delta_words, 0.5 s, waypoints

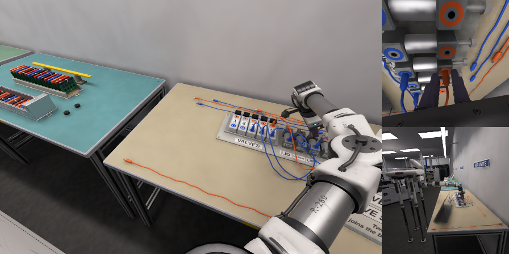R 530 522 520, 53 85 -7, 13 0 99, 21. Base. Camera 592, 0 69 73, 100 0 0

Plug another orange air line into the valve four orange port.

R left 57 up 114 near 13 tipaway 5 cw 26 tipleft 12 B500500500
